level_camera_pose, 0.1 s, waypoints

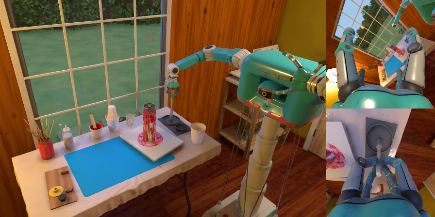R 95 874 1719, 3 100 0, 100 -3 -2, 15, tips 0 -15 124, 12 0 123, 0 13 123, -12 0 123. L 436 345 880, -47 11 88, 88 14 45, 126, tips 0 73 123, 73 0 123, 0 -73 123, -73 0 123. Base. Camera 1101, 1 50 87, 100 -3 0
R524719680503600500600497498015t500500500i500500500m500500500r500500500 L609586470453511588588514545126t500500500i500500500m500500500r500500500 B500500500

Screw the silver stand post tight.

R524719680503600500600497498011t500499500i493500499m500494500r500500499 B499500500
